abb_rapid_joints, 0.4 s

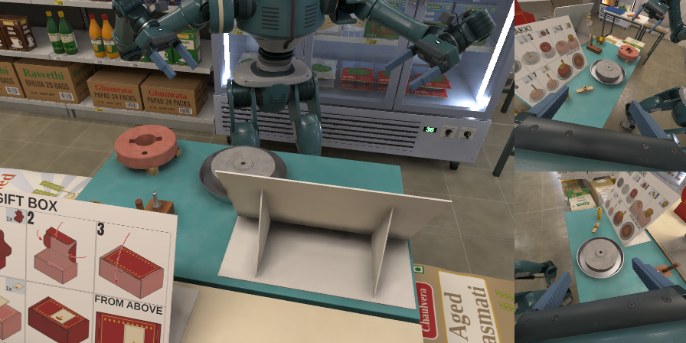R joints -28 59 62 129 -71 87 -40, 326 -351 293, 50 55 -66, 83 -53 19, 110. L joints 57 46 -32 87 -66 87 -56, 504 181 302, 2 -85 -52, -100 0 -4, 110. Torso joints 402. Base. Camera 1326 -375 722, -77 17 -62, 22 98 0
T_ROB_R: MoveAbsJ [-28.1,58.5,61.8,129.4,-71.1,86.5,-40.5], vmax, fine, tool0;
T_ROB_R: g_MoveTo 110.0;
T_ROB_L: MoveAbsJ [57.4,46.0,-32.1,87.4,-65.9,87.1,-55.6], vmax, fine, tool0;
T_ROB_L: g_MoveTo 110.0;
Set_torso [402.2];
Set_base [0.0,0.0,0.0];

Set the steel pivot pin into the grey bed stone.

T_ROB_R: MoveAbsJ [-27.8,59.0,62.2,129.2,-70.7,86.8,-40.0], vmax, fine, tool0;
T_ROB_L: MoveAbsJ [57.9,45.9,-32.0,87.3,-65.9,87.4,-55.1], vmax, fine, tool0;
Set_torso [373.3];
Set_base [0.1,0.0,0.0];
